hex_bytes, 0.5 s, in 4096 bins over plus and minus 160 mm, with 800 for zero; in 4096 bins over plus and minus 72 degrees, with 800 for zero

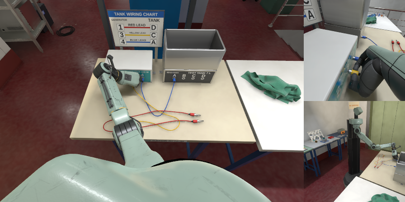R -115 701 658, -1 87 49, 100 4 -6, 2, tips 21 39 128, 25 66 131, 8 54 75, -14 52 68. Base. Head 39 55. Camera 742, 0 81 58, 100 0 0

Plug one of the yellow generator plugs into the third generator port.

8637FA83B800800800FFF7EF80B801800800800800800800800800800800800800800800
